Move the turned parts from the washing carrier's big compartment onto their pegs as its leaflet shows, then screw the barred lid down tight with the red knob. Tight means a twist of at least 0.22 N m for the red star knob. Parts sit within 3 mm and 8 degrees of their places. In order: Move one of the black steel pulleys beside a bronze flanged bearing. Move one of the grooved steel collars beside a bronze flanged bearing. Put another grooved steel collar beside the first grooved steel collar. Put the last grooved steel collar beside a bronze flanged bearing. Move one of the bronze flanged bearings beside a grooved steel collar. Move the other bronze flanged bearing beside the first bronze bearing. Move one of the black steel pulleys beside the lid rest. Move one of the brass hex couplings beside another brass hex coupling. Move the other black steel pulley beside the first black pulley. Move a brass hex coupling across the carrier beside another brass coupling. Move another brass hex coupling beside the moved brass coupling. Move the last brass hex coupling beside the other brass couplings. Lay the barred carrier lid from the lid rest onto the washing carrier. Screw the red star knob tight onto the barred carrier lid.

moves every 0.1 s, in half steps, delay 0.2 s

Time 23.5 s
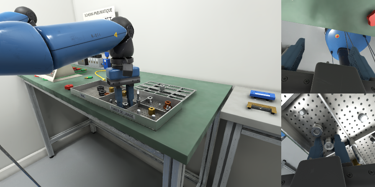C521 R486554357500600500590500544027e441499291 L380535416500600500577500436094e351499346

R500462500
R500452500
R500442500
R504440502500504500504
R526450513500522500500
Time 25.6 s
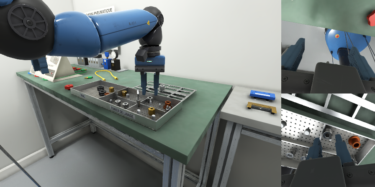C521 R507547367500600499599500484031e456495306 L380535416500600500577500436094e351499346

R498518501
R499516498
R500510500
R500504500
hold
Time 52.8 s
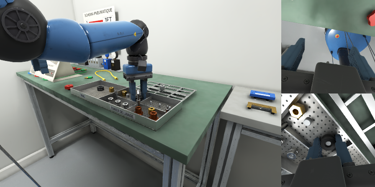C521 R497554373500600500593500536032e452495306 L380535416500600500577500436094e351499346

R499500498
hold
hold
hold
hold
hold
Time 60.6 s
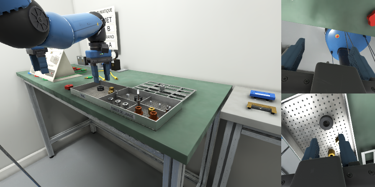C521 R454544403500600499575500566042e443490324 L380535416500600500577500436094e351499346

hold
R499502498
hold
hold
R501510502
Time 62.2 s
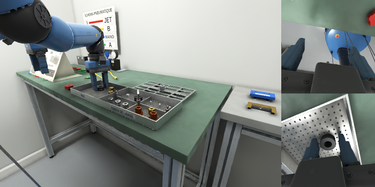C521 R452554405500600500576500565042e442489326 L380535416500600500577500437094e351499346

hold
R500498500500500500463
hold
hold
hold
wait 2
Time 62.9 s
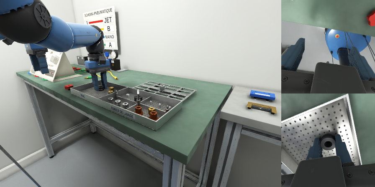C521 R452554405500600500576500565030e442489326 L380535416500600500577500437094e351499346

R500488500
R500476500
R500462500
R503452497
R522454482500502500500
R546464465500504500500
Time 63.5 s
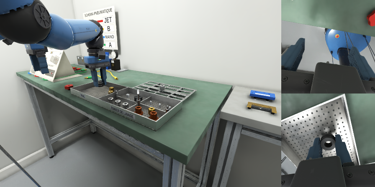C521 R453546405500600500576500565030e442489326 L380535416500600500577500437094e351499346

R574480448500506500500
R592492436500508500500
R600500429500508500500
R597502432499506498500
R578512444499506498500
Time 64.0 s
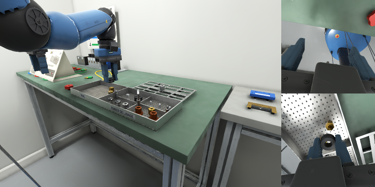C521 R473542391500600501579500561030e448493315 L380535416500600500577500436094e351499346

R557520459
R529520479499502498500
R508514494
R500508500
hold
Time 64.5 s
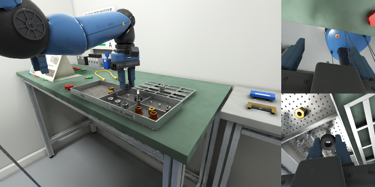C521 R486546381500600500581500558030e450495310 L380535416500600500577500437094e351499346

hold
hold
R502510499
R500520497
R499524498
R500524500
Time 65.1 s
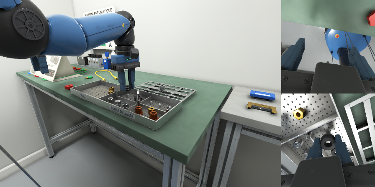C521 R486548381500600500581500558030e450495310 L380535416500600500577500436094e351499346

R500520500
R500514500
R500510500
R500506500
hold
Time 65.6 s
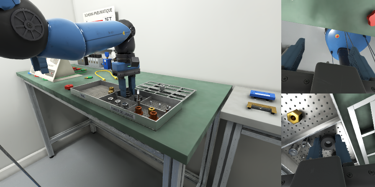C521 R486554381500600500581500558030e450495310 L380535416500600500577500437094e351499346

hold
hold
R499498498498500501510
hold
R500500500
R500500500
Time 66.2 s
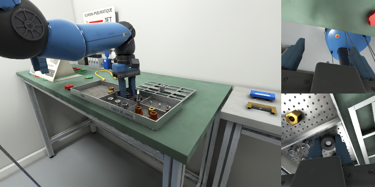C521 R486554381500600499581500558030e450495310 L380535416500600500577500437094e351499346

hold
hold
R500488500
R500474500
R500458500
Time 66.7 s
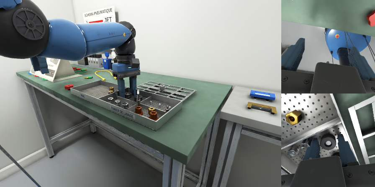C521 R486553381500600499581501558040e450495310 L380535416500600500577500436094e351499346

R496448501500502500490
R471452508500514500500
R444464517500530500500
R425488522500542500500
R419512524500544500500
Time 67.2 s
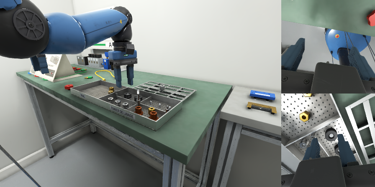C521 R480541383500600500587500549040e449495311 L381535416500600500577500437094e351499346

R444526517501530502500
R475528507501514502500
R494518502
hold
hold
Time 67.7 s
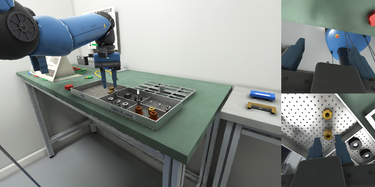C521 R468547387500600500596500527030e445495311 L380535416500600500577500436094e351499346

hold
R499508498500498500500
R499518498
R499526498500498500500
R500528500
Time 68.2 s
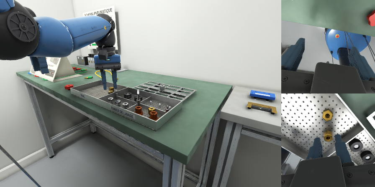C521 R468548387500600500596500528030e445495310 L380535416500600500577500437094e351499346

R500522500
R500514500
hold
hold
R499500498500500500470
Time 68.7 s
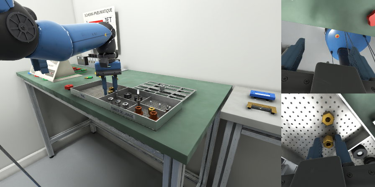C521 R468554387500600500596500529030e445495310 L380535416500600500577500436094e351499346

hold
R500500500
hold
hold
hold
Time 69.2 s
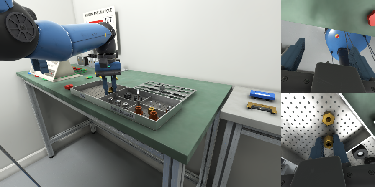C521 R468554387500600500596500529018e445495310 L380535416500600500577500436094e351499346

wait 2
R500488500
R500474500
R500462500
R503452497
R517446489
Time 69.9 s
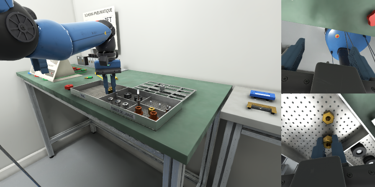C521 R468550387500600500596500529018e445495310 L380535416500600500577500437094e351499346

R538448477500498500500
R564462461498496501500
R584476448498496501500
R600488439500496500500
R606498434499496498500
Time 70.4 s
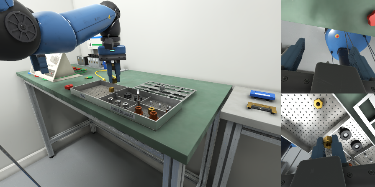C521 R478538380499600500595501530018e448496308 L380535416500600500577500436094e351499346

R606504434499494498500
R602506438
R591518444499496498500
R576530454499496498500
R549536471
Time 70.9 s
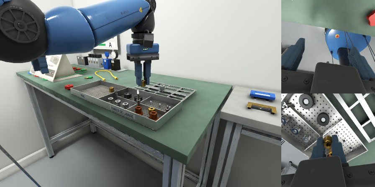C521 R506538363499600500594501534018e456495304 L380535416500600500577500437094e351499346

R523534487
R506522495
hold
hold
hold
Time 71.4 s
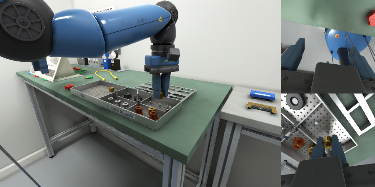C521 R515546358499600500593501536018e458495303 L381535416500600500577500437094e351499346

R500510500
R500522500502498499500
R498528501
R498526501500500500500
R500520500
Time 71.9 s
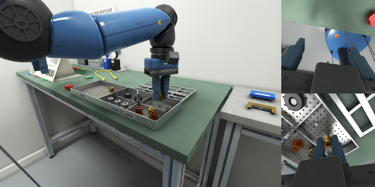C521 R515549358500600500593500536018e457495303 L380535416500600500577500436094e351499346

R500516500
R500510500
R500506500
hold
hold
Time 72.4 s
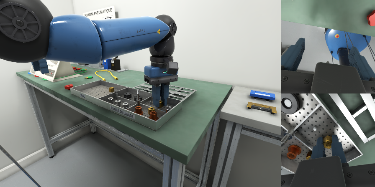C521 R515554358500600500593500536018e457495303 L380535416500600500577500436094e351499346

R500500500500500500510
R500500500500500500509
hold
hold
hold
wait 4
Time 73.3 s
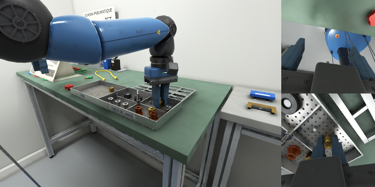C521 R515554358500600500593500536027e457495303 L380535416500600500577500437094e351499346

hold
R498490501
R497480500
R500468500
R498458501500500500503
R491450508500502500500
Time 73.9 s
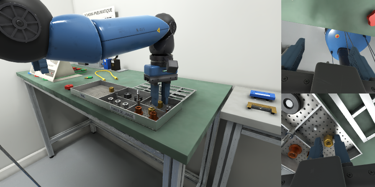C521 R515551358500600500593500536027e457495303 L380535416500600500577500437094e351499346

R477446519500506500500
R453454538500514500500
R430470557500520500500
R414486569498524501500
R407494575498528501500
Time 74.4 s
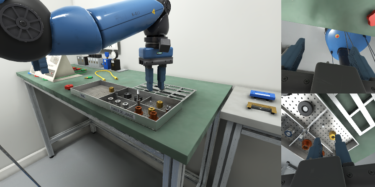C521 R508538364500600500596499529030e455495306 L381535416500600500577500437094e351499346

R404498578500528500500
R404502575501528502500
R407506573501528502500
R413512570501526502500
R425526560501522502500
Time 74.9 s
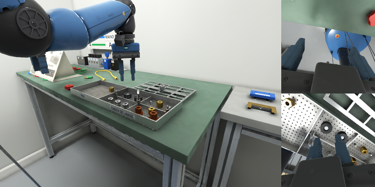C521 R482537385500600499600500503030e449494314 L380535416500600500577500436094e351499346

R439536549501516502500
R464538529501510502500
R486532511
R497518503
hold
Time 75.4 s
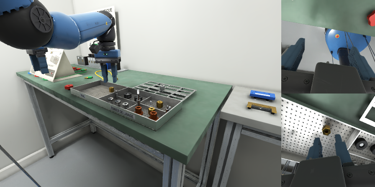C521 R466545397500600499599500488030e446492320 L380535416500600500577500436094e351499346

hold
hold
R500510500500496500500
R501520502500492500500
R501526502
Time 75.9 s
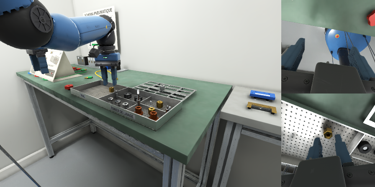C521 R466547398500600500599500488030e446492320 L380535416500600500577500437094e351499346

R502528499
R500522497
R500514500
R500508500
hold
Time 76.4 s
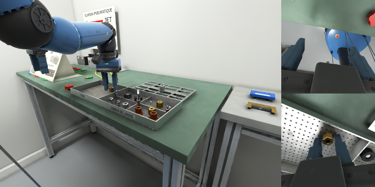C521 R466553398500600500600500491030e446492320 L380535416500600500577500437094e351499346

hold
R500498500500500500470
hold
hold
hold
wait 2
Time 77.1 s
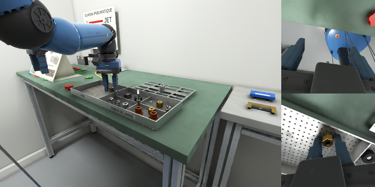C521 R466554398500600500600500491020e447491320 L380535416500600500577500436094e351499346

hold
hold
R500488500
R499476498
R499462498
R502452499500498500500
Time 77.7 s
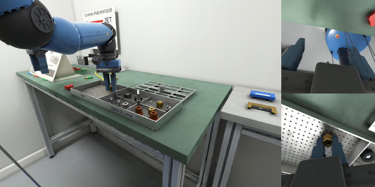C521 R466551398500600500600500491018e446492320 L380535416500600500577500437094e351499346

R516446487500494500500
R534448470499490498500
R558462451499482498500
R578476434500476500500
R592490423500474500500
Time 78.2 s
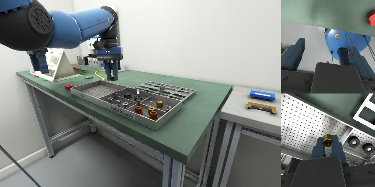C521 R473538392500600500600500500018e448493317 L380535416500600500577500437094e351499346

R598496418500472500500
R600498417499470498500
R597502419499470498500
R583516430499474498500
R562530447499480498500
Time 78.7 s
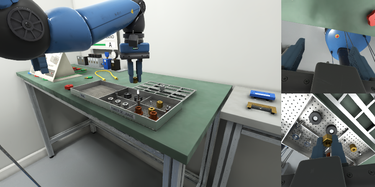C521 R499537370499600501596500527018e453495306 L380535416500600500577500437094e351499346

R534540472
R511540491
R500524500
hold
hold
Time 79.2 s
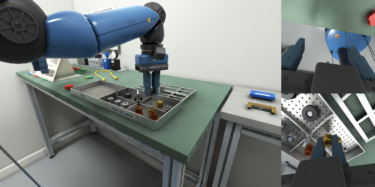C521 R508546362500600500594500535018e455496303 L380535416500600500577500437094e351499346

hold
R500510500500498500500
R503522500
R501526502
R500524500
